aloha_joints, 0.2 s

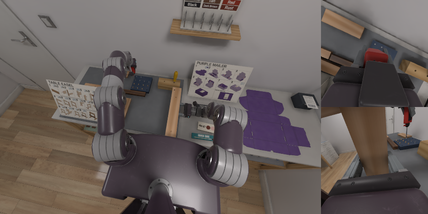R joints 8 86 45 31 -98 -92 -163, 431 -19 120, 0 100 -2, 100 0 0, 70. L joints 15 70 11 45 0 22 -1, 705 362 206, 50 13 -85, 25 -97 0, 46. Torso joints 870. Base. Head 10 62. Camera 9 12 926, 46 8 -88, 17 -99 0
[0.263, 1.230, 0.197, 0.789, 0.002, 0.376, -0.012, 0.49, 0.146, 1.506, 0.782, 0.542, -1.711, -1.600, -2.836, 0.74, 0.870, 0.000, 0.000, 0.000, 0.168, 1.083]

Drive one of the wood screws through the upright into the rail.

[0.262, 1.196, 0.204, 0.813, -0.001, 0.377, -0.009, 0.38, 0.146, 1.506, 0.783, 0.544, -1.710, -1.603, -2.833, 0.63, 0.870, 0.000, 0.000, 0.000, 0.170, 1.083]
